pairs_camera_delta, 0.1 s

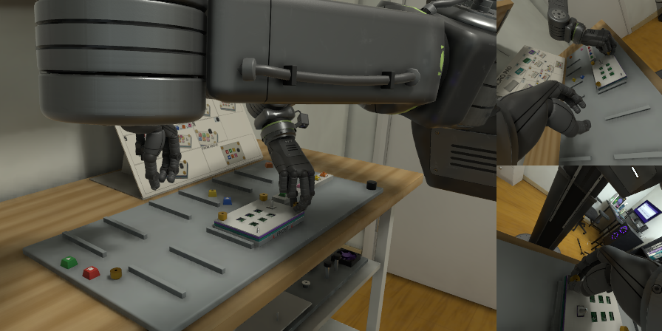R 88 68 835, -3 95 30, 45 28 -85, 8, tips 14 29 105, 20 50 106, 7 49 106, -9 35 51, -18 34 46. L -128 19 672, -3 95 30, -30 28 -91, 21, tips 13 -22 104, 20 -57 105, 5 -56 106, -8 -34 55, -18 -33 50. Base. Camera 361, 3 -95 -30

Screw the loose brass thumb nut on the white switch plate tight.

R: position x=+0 y=+0 z=+1 grip=-8 thumb thumb_x=+3 thumb_y=+11 thumb_z=-3 index index_x=-3 index_y=-5 index_z=-2 middle middle_x=-1 middle_y=-7 middle_z=-2 little little_x=+0 little_y=+0 little_z=+0 | L: position x=+0 y=+0 z=+0 rotation rx=-0.1 ry=+0.0 rz=+0.0 grip=+1 thumb thumb_x=+0 thumb_y=+0 thumb_z=+0 index index_x=+0 index_y=+0 index_z=+0 middle middle_x=+0 middle_y=+0 middle_z=+0 ring ring_x=+0 ring_y=+0 ring_z=-1 little little_x=-1 little_y=+0 little_z=-1 | base forward=+0 left=+0 turn_left=+0.0
